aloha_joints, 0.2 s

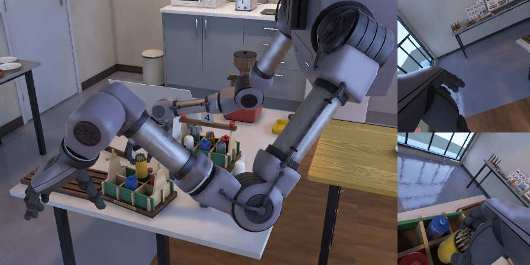R joints 17 17 61 32 -45 -24, 548 -406 149, -1 1 -100, 99 15 0, 37, tips 15 20 124, 23 72 125, 5 72 126, -12 42 56, -28 40 51. L joints 31 21 103 34 -100 5, 573 328 478, -9 -16 -98, -98 16 7, 96, tips 15 12 123, 26 -105 124, 5 -106 125, -16 -106 122, -40 -102 103. Torso joints 678. Base. Camera 327 1019 966, 0 -90 -44, -100 0 -1
[0.542, 0.358, 1.800, 0.592, -1.742, 0.087, 1.00, 0.015, 0.012, 0.123, 0.026, -0.105, 0.124, 0.005, -0.106, 0.125, -0.016, -0.106, 0.122, -0.040, -0.102, 0.103, 0.302, 0.304, 1.061, 0.559, -0.785, -0.425, 0.38, 0.015, 0.020, 0.124, 0.023, 0.072, 0.125, 0.005, 0.072, 0.126, -0.012, 0.042, 0.056, -0.028, 0.040, 0.051, 0.678, 0.000, 0.000, 0.000]

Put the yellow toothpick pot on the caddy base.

[0.542, 0.358, 1.800, 0.593, -1.742, 0.087, 1.00, 0.015, 0.012, 0.123, 0.026, -0.105, 0.124, 0.005, -0.106, 0.125, -0.016, -0.106, 0.122, -0.040, -0.102, 0.103, 0.302, 0.300, 1.043, 0.565, -0.757, -0.441, 0.23, 0.016, 0.038, 0.120, 0.022, 0.063, 0.123, 0.005, 0.062, 0.123, -0.012, 0.042, 0.056, -0.027, 0.040, 0.052, 0.678, 0.000, 0.000, 0.000]
